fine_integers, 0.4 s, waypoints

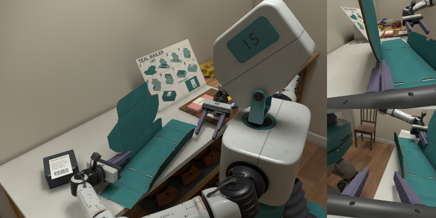R 315 -192 851, 0 90 -44, 100 0 0, 70. L 550 74 851, 0 -97 -23, -100 0 0, 2. Base. Camera -58 747 1606, 45 -72 -52, -86 -50 -5
31537,-19213,85129,-15366,-15335,-9576,6968,54955,7449,85057,13703,-13789,10934,244,0,0,0

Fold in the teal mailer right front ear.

36000,-18936,83129,-15286,-15357,-9577,6968,54963,7575,84650,13758,-13781,10937,13,-1,-4,-2
